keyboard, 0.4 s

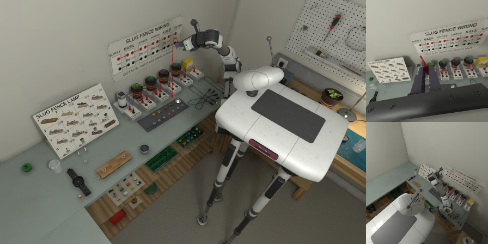R 40 716 1148, -65 55 52, 62 0 78, 10. Base. Camera 2166, 7 76 65, 100 -9 0

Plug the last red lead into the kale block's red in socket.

> x10 B -19 -39 -2.3
